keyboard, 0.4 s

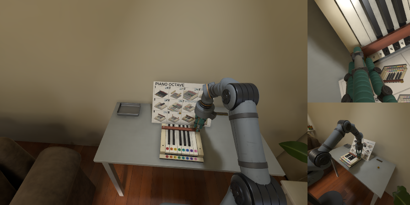R 286 722 567, 0 100 0, -99 0 -15, 25. Base. Camera 800, 0 67 75, 100 0 0

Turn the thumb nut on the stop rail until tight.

> s1 e2 z15
